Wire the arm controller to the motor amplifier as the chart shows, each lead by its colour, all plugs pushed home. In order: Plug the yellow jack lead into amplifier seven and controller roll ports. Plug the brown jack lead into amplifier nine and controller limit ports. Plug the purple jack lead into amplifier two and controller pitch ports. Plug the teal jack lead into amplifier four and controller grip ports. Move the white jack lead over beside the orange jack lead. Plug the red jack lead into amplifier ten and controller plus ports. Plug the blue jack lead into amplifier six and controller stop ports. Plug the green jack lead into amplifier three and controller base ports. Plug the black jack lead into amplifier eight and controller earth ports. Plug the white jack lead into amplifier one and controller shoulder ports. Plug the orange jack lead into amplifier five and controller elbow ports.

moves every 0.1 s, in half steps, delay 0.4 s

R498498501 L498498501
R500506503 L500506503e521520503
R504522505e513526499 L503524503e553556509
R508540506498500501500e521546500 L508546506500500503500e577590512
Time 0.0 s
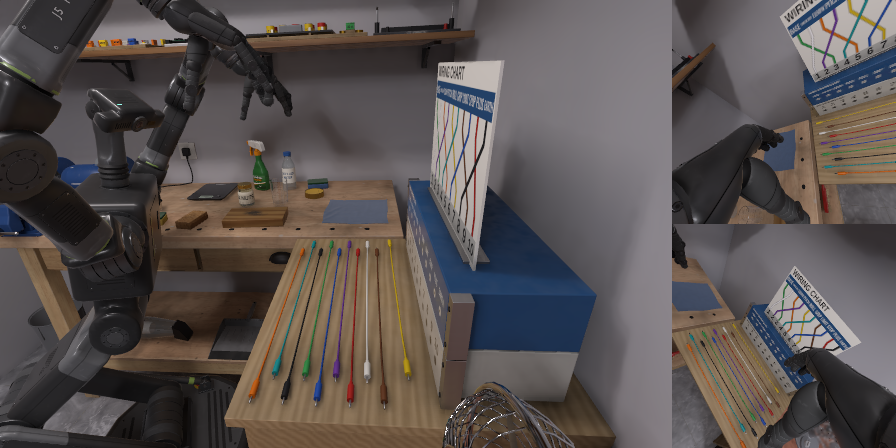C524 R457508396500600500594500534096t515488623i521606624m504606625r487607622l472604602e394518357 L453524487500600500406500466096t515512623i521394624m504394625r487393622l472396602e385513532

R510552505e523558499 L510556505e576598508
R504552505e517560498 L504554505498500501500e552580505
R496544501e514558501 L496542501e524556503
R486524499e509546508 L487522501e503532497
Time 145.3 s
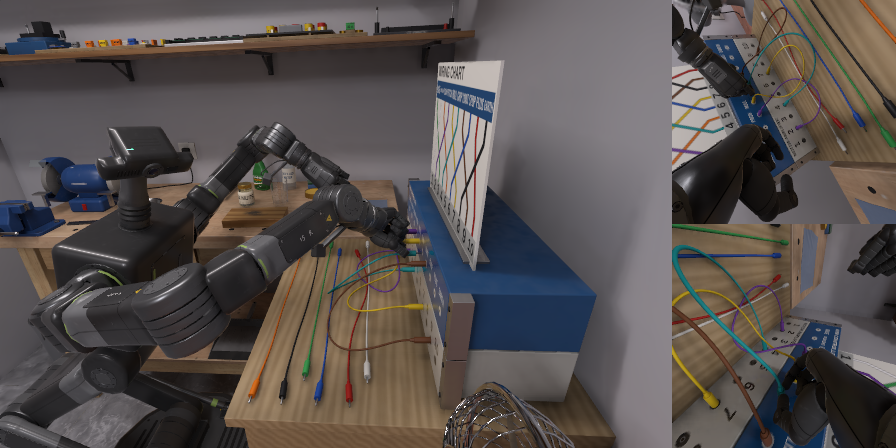C524 R535591417578561486505516599001t517535606i519556608m507545563r489543555l478542550e447569344 L501578481561556556451470582012t517472606i517434608m507456574r490460566l479461560e430554543

R482498497t502510494i499491494
R490496495t501506497i499494496m500500499e495496494
R503496495e500496503
R510498496
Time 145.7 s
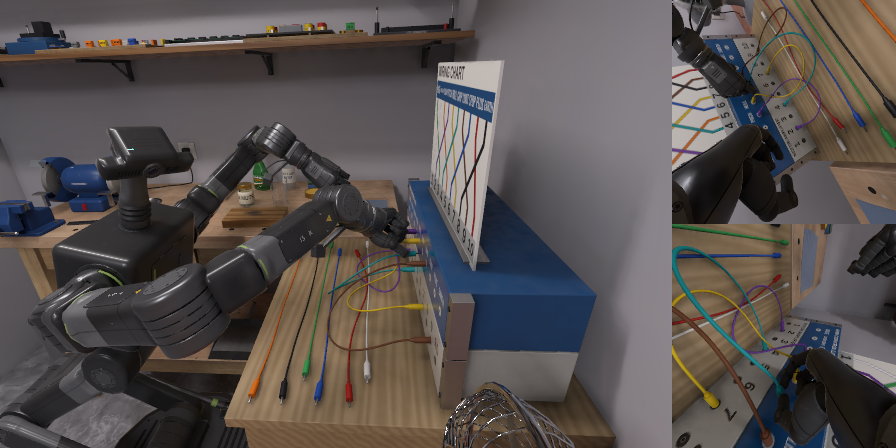C524 R535592417578561486505516599000t516535606i521556609m507545563r489543555l478542550e447569344 L501578481560556556451470582012t517472606i517434608m507456574r490460566l479461560e430554543

R510500496
R507498496
R502496499
hold
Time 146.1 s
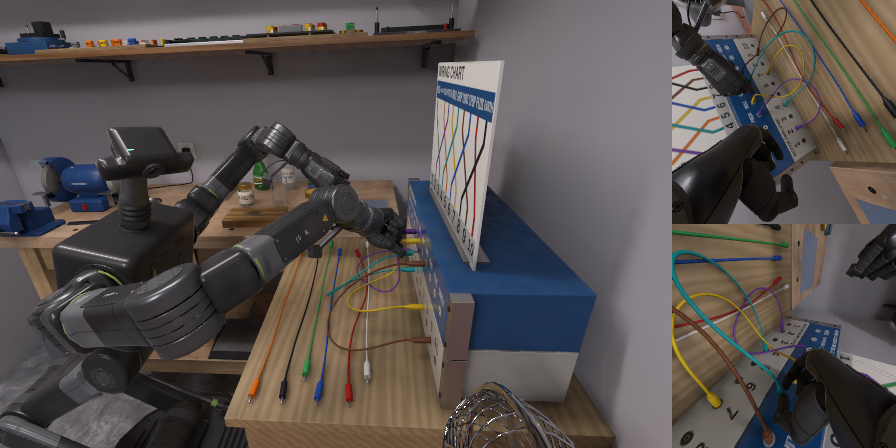C524 R534591416578561486505516599000t516535606i518556608m507545562r489543555l478542550e445568343 L501578481561556556451470582012t517472606i517434608m507456574r490460566l479461560e430554543

hold
hold
R500498497
R503498497
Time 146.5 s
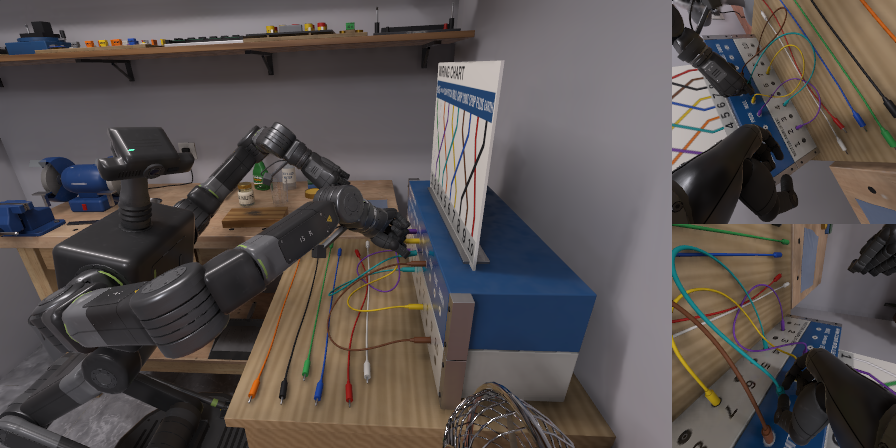C524 R536592416578561486505516599001t516535607i519556608m507545562r489543555l478542550e446568344 L501578481561556556451470582012t517472606i517434608m507456574r490460566l479461560e430554543

Rt502505498i501495498m500500501
Rt502504499i501496499
Rt501499502i500501502m500498512r501497511l501497509
Rt500502502i499500502
R496498498t500503501i499500501
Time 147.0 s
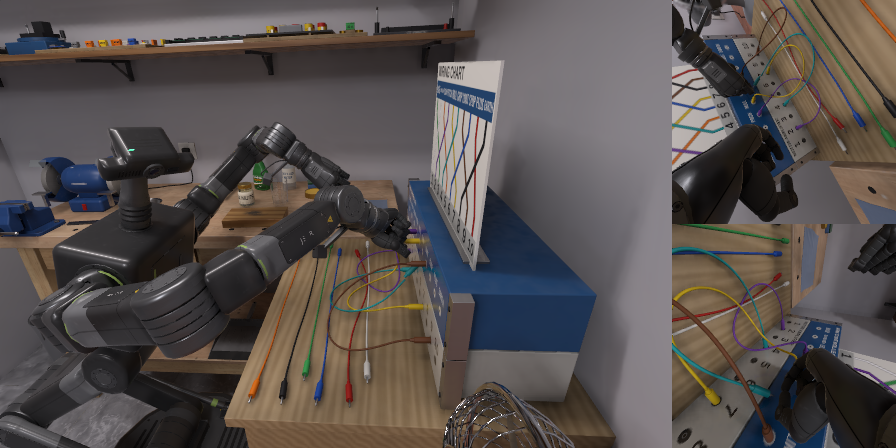C524 R536592416578561486505516599000t517540604i519552606m507545562r489543555l478542550e446568344 L501578481561556556451470582012t517472606i517434608m507456574r490460566l479461560e430554543

Rt500501500
Rt501505497i501494497m500501499r500501498l500501499
Rt501502498i501496498m500500497r500500497l500500497
Rm500500497
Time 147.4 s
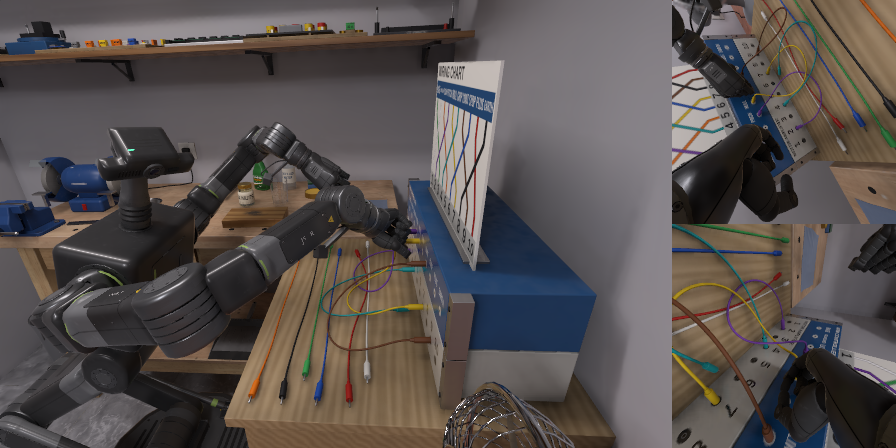C524 R537592416578561486505516599000t518539606i519552608m507543571r490540564l479539557e446569344 L501578481561556556451470582012t517472606i517434608m507456574r490460566l479461560e430554543

R494496500i500498499r500500498l501500498
R487492503499502498500t500499499i499502499m499500500r499500500l500500501
R475486508495504497500t500494501i499508500m500500502r499500502l500500502
R462482514493506495500t500491501i499511500m500500502r500500502l500500503
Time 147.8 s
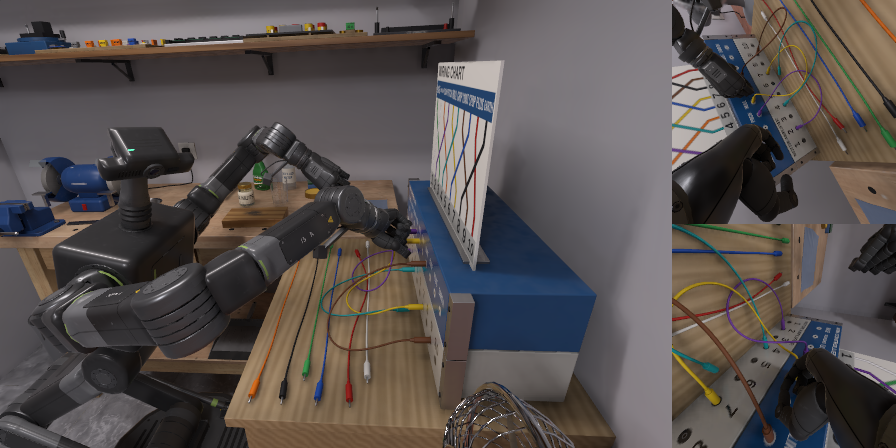C524 R536592416578561486505516599000t517540606i519551608m507543572r490541564l479539558e446569344 L501578481561556556451470582012t517472606i517434608m507456574r490460566l479461560e430554543

R455484521493508495500m500500502r500500502
R457494530495506497500t500496500m500500502
R467512532r500500501
R478536524e504500507
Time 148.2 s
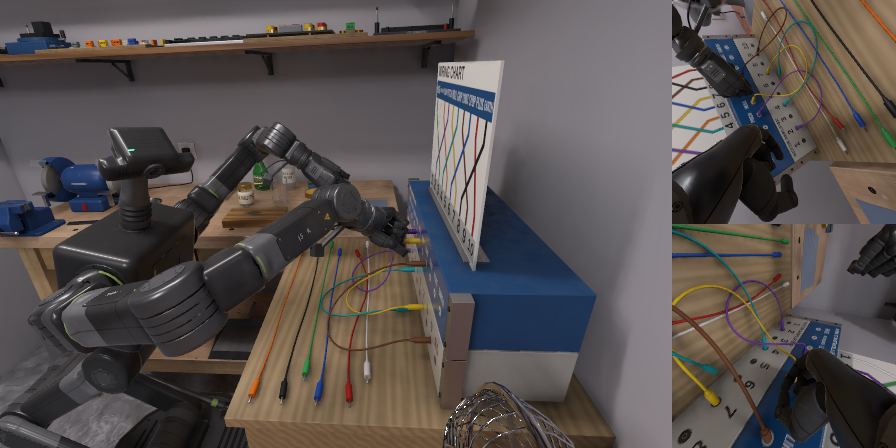C524 R534591417578560484507517598000t517538606i519554607m506543571r490540564l479539557e446567344 L501578481561556556451470582012t517472606i517434608m507456574r490460566l479461560e430554543

R488554510502500499500
R494568500504500499500
R493572492507500499500
R486566478510496499500
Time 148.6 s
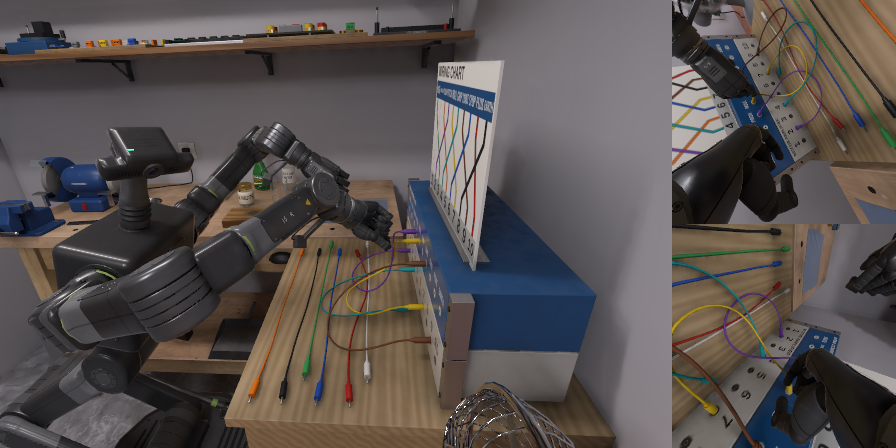C524 R526590422579558479511521597007t517531607i518562608m507543574r490540566l479539559e444562345 L501577481561556556451470582012t517472606i517434608m507456574r490460566l479461560e430554543

R477554464511494498500
R469542452514492498500e471536433
R462530451514490498500
R458520452513490499500
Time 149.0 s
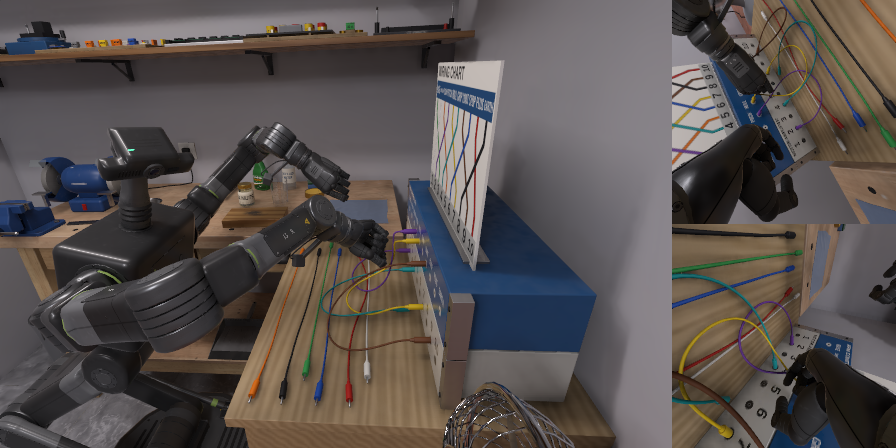C524 R525603423579558480511518598007t517531607i518563608m507543574r490540566l479539559e445567343 L501578481561556556451470582012t517472606i517434608m507456574r490460566l479461560e430554543

R456518459511490501500
R457514460511490501500
R460510466508492501500
R467508471506494500500
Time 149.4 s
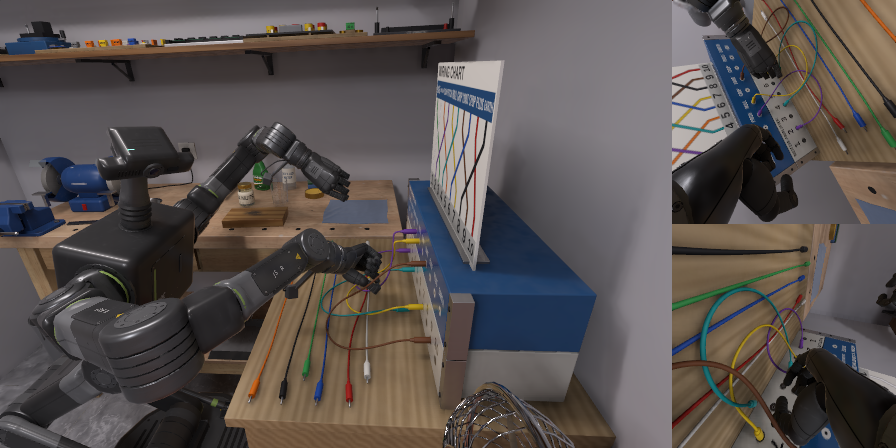C524 R520612415581558490506509599007t517531607i518563608m507543574r490540566l479539559e440574330 L501577481561556556451470582012t517472606i517434608m507456574r490460566l479461560e430554543

R476506481506494500500
hold
hold
hold
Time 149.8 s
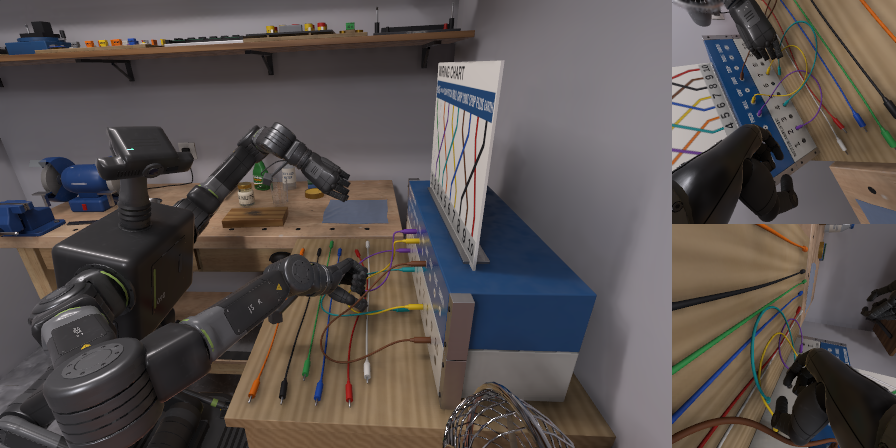C524 R512615407581558499500502600007t517531607i518563608m507543574r490540566l479539559e432579319 L501578481561556556451470582012t517472606i517434608m507456574r490460566l479461560e430554543

hold
R497502500
R499510498
R499520498500498500500
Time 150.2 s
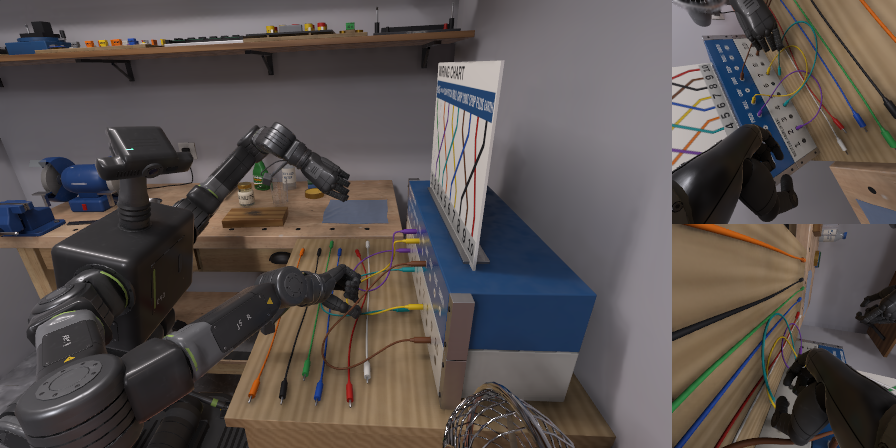C524 R509616405581559503497499600007t517531607i518563608m507543574r490540566l479539559e429581316 L501578481561556556451470582012t517472606i517434608m507456574r490460566l479461560e430554543

R499526498
R497522500500498500500
R497516500
hold
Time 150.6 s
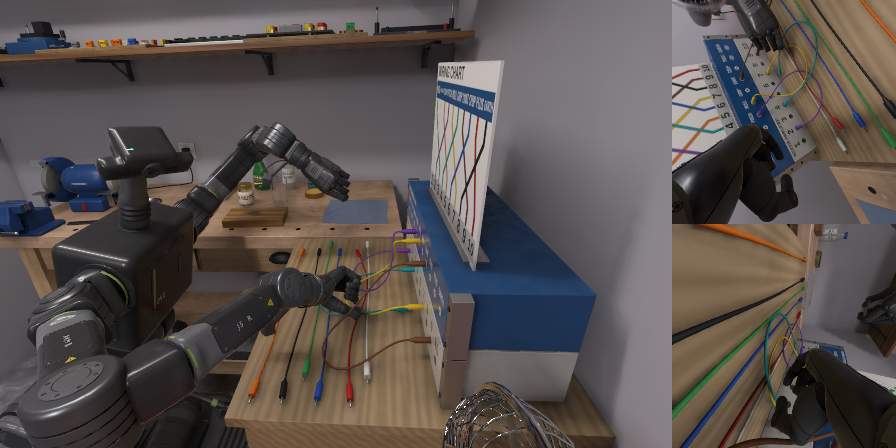C524 R509618405581559503497500600007t517531607i518563608m507543574r490540566l479539559e429581316 L501578481561556556451470582012t517472606i517434608m507456574r490460566l479461560e430554543

hold
hold
hold
hold
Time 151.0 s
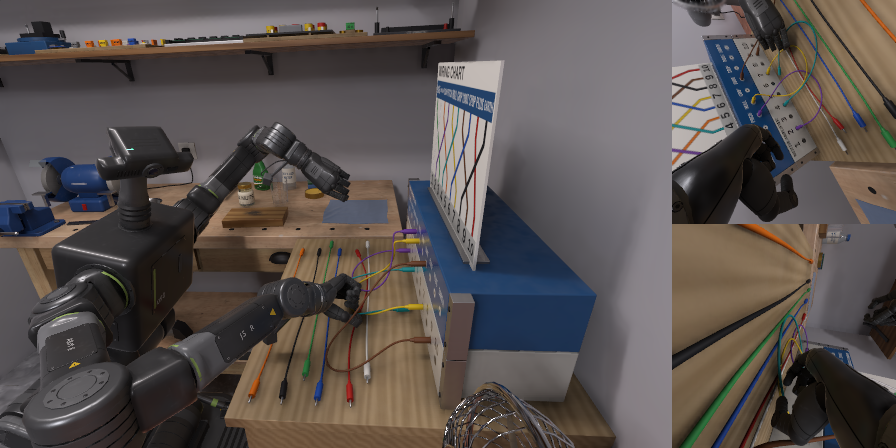C524 R509622405581559504496500600007t517531607i518563608m507543574r490540566l479539559e429584316 L501578481561556556451470582012t517472606i517434608m507456574r490460566l479461560e430554543

Rt500505500i500495500
hold
Ri500495500
Ri501495500
Rt500501500i501495500
Rt500501500i501495500
Rt500502500i500495500
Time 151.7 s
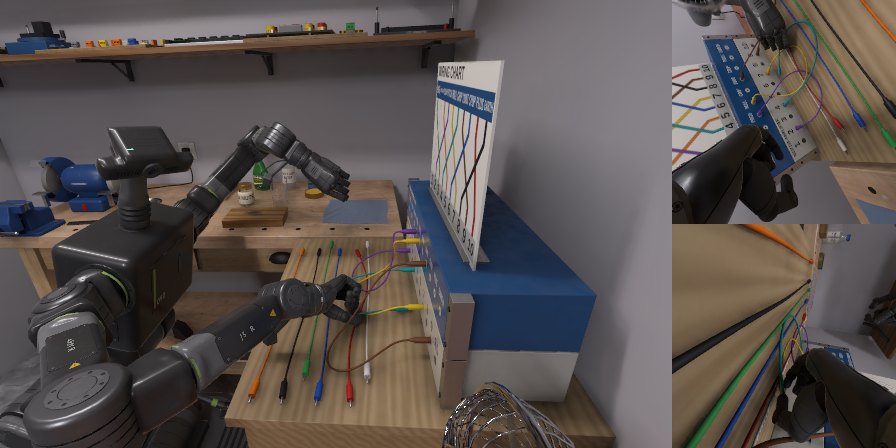C524 R509622405581559504496500600001t517535607i518559608m507543574r490540566l479539559e429584316 L501578481561556556451470582012t517472606i517434608m507456574r490460566l479461560e430554543

Rt500503500i500495499
Rt500505499i501495498
Rt500506499i501495498
Rt500504497i501496497
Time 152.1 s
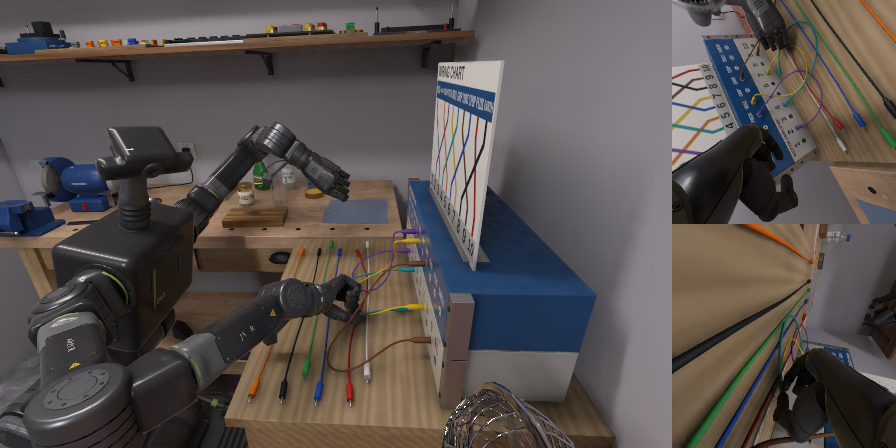C524 R509622405581559504496500600000t518537607i519553608m507543574r490540566l479539559e429584316 L501578481561556556451470582012t517472606i517434608m507456574r490460566l479461560e430554543

Rt501512492i502488492m500500498r500500498l500500498
Rt502520486i504481485m500500497r500500497
Rt503522484i505480483m500500497l501500497
Rt503522484m500500497r500500497
Rm500500497r500500497l501501497
